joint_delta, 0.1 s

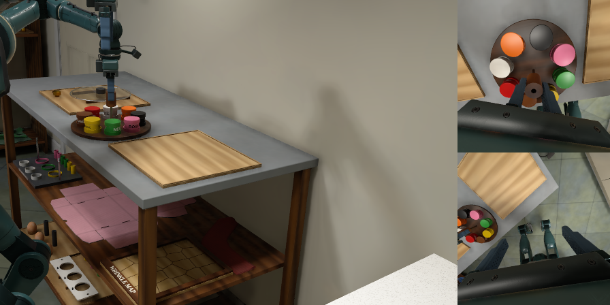R joints 135 19 -103 84 -48 98 -117, 413 -55 1168, 0 0 -100, 0 -100 0, 110. L joints -50 114 48 115 102 -80 45, 398 323 934, 0 0 -100, 6 -100 0, 31. Torso joints 338. Base. Camera 493 -1349 1368, 17 92 -35, 99 -16 6

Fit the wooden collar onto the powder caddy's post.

R499500500501499499501500 L499515445503484557503490 T501 B500500500
